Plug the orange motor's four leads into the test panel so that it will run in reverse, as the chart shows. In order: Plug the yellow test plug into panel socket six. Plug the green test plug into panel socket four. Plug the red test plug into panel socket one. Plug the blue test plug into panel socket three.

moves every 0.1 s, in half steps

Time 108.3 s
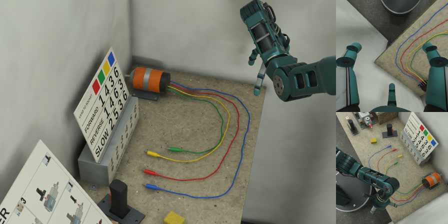C544 R580770573500600500400500499148t500416653i573542653m427542653e582723511

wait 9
R498500499
R488506497503502505500t500506500i495497500m505497500
R476512495507506512500t500512500i490494500m510494500
R461518491511510520500i490494500m510494500
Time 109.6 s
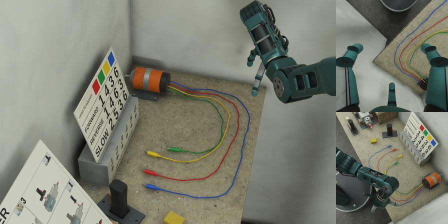C544 R577771573496600502400496501140t500422653i568539653m432539653e582725510

R449522488513514527500t500509500i491495500m509495500
R444524484513516529500t500506500i491495500m509495500
R442520484512516530500t500505500i491495500m509495500
R441516481512516532500t500505500i491495500m509495500
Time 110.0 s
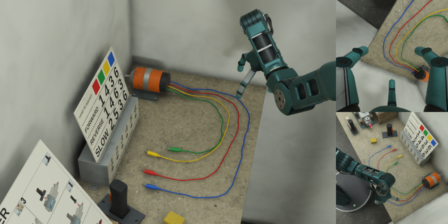C544 R565776570477596513404476511115t500432653i556532653m444532653e583730504

R439512479510518532500t500507500i491495500m509495500
R440508477508518531500t500508500i491495500m510495500
R441506475505518533500t500508500i490494500m510494500
R442502471503518532500t500508500i490494500m510494500
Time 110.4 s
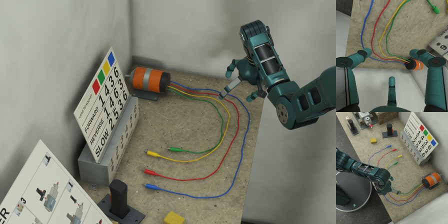C544 R551778566458588524414453521093t500441653i546526653m455526653e584735496

R442498469502518532500t500508500i490494500m510494500
R445496468499518533500t500508500i490494500m510494500
R447494466497518532500t500508500i489494500m511494500
R448490463495518532500t500511500i489494500m511494500
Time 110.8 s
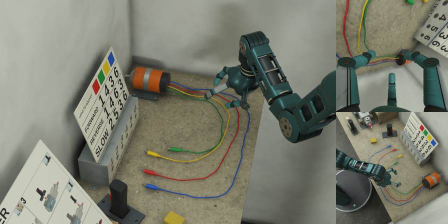C544 R539777559442576531431435532069t500450653i534520653m466520653e585739489

R449488461493518531500t500512500i489493500m511493500
R451486459491518533500t500512500i489493500m511493500
R453484460489518532500t500513499i490494499m510494499
R458484457486516529500t500513499i494497499m506497499
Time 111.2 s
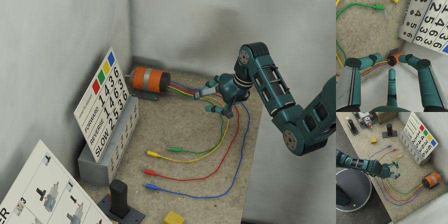C544 R528773551431563536454423545040t500465653i521512653m479512653e587742481

R461482456484516529500t500513500i496498500m504498500
R461482456482516528500t500506500i499499500m501499500
R463482454482514528500t500507497i487493494m513493494
R467480453480514528500t500502500i499499500m501500500
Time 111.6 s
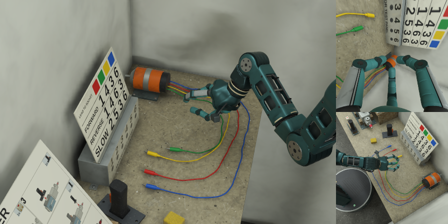C544 R519769541424552537476423559024t500477652i516509652m484509652e589744475

R470478452476514525500t500504499i495497498m505497498
R470480452475514524500t500512495i488493493m512493493
R472480453475512524500t500500501i504502502m496502502
R476480452473510522500t500498502
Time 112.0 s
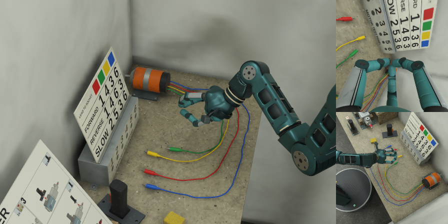C544 R512764531419545537497432574005t500486649i507504648m493504648e591746469

R480480453471510521500m490506505
R481482457474510518500
R484486462477508514500
R489488472482504512500
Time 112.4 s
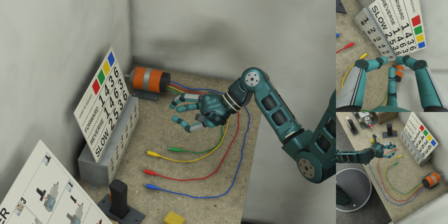C544 R508760522416541536511448585023t500480652i517510653m483510653e594746464

R493492479487502509500
R496496491
R499498498498500501500
hold
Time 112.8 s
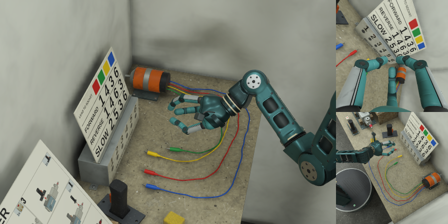C544 R507759519415540534514454588023t500480652i517510653m483510653e594747463

hold
hold
R500504500
R500516500e500516500
R500530500e500532500
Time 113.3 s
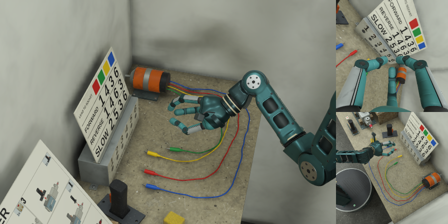C544 R507761519415540534514454588023t500480652i517510653m483510653e594748463

R500544500e500542500
R500552500e501542498
R500550500e501542498
R500544500e500542500
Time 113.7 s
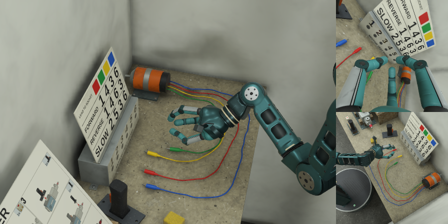C544 R507771519415540534513454588023t500480652i517510653m483510653e595757462

R500540500e500542500
R500540500e500542500
R500540500e500542500
R500538500e500542500
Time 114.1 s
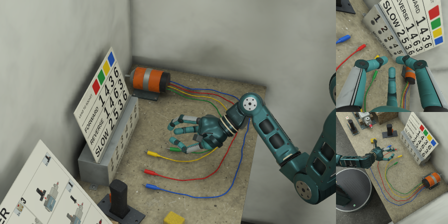C544 R507780519415540534513454588023t500480652i517510653m483510653e595766462

R500530500e498542501
R500516500e497528503
hold
hold
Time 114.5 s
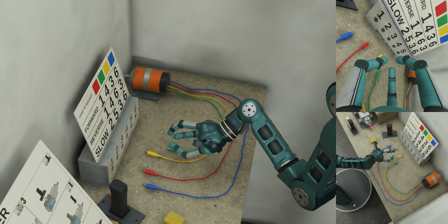C544 R507784519415540534513454588023t500480652i517510653m483510653e594772463

hold
hold
R495512503498500493500
R490522506496500486500
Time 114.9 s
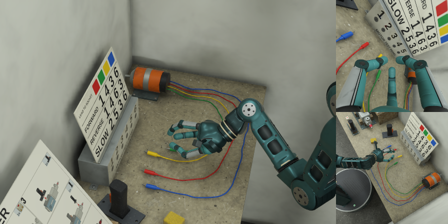C544 R507785519415542534513455588023t500480652i517510653m483510653e594771463

R485532508493500481500
R485536510491500479500
R487530509493500481500
R490522506496500486500
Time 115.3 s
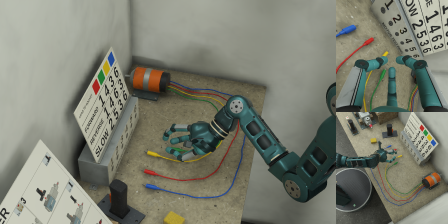C544 R504792521422554531507458590023t500480652i517510653m483510653e589770469

R495512503
R499504502499500498500
hold
hold
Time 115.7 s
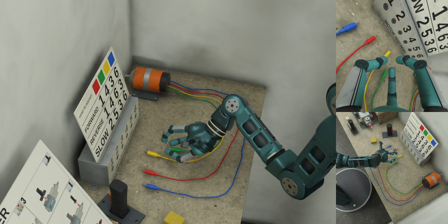C544 R503794522424557530505459591023t500480652i517510653m483510653e588770470

hold
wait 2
R486510504
R473524509
R463536514
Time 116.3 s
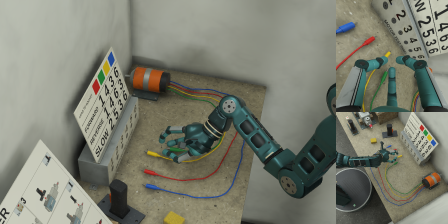C544 R500796523424557530505459591023t500480652i517510653m483510653e586769471

R458540517
R465538513
R479532509
R491522504
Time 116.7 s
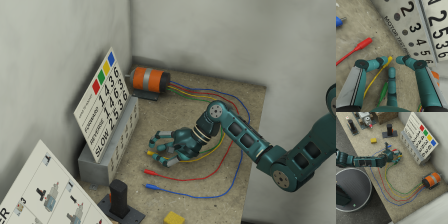C544 R493804526424557530505459591023t500480652i517510653m483510653e582768475

R496514501
R498508499
R500510500
hold
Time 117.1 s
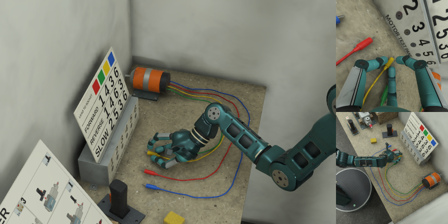C544 R492806526424557530505459591022t500480652i517510653m485509652e581767475

Rm497502501
Rm496502501
hold
R502506501t500503500i497498500m500500501
R502508501t500505500i495497500m503498501
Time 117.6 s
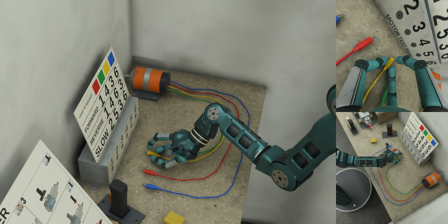C544 R492806526424557531505458591021t500480652i517510653m485508652e581767475

R502510501t500505500
R502508501t500505500i495497499m504498500
R502506501t500501500i498499499m501500500
R502508501t500512494i484491490m516491490
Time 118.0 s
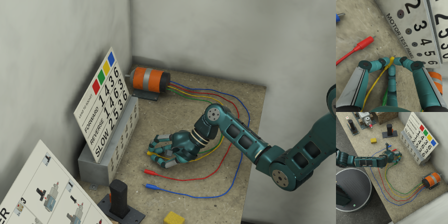C544 R492807526424557530505459591011t500485653i511507652m489507653e581767475

Rt500524485i471483477m529483476
R502508501t500529480i468481470m535480468
Ri477487478m533481470
Rt500527482i477487479m534480470
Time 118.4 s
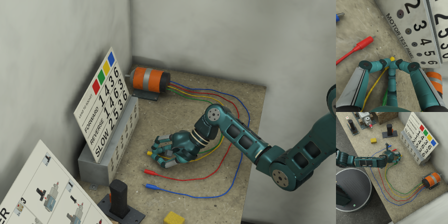C544 R492807526423557530505459591000t500490650i500500645m491505651e582767475

Rt500526483i477487478m535480468
Rt500527482i476486477m535480467
hold
Rt500526482i494497497
Ri512507507
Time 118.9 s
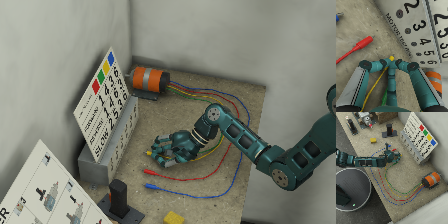C544 R492807526423557530505459591000t500490650i501500646m491505651e581767475

hold
hold
hold
hold
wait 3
